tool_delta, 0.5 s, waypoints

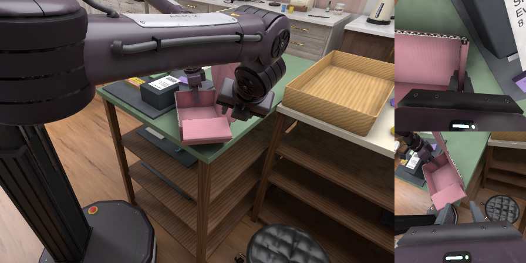R 101 340 519, -3 80 61, 95 21 -22, 46. L 3 497 855, 14 99 -2, -14 4 99, 9. Base. Camera 544, 1 61 79, 100 -1 0

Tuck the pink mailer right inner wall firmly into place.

R441475529508517603509 L458513506501500515491 B500500500
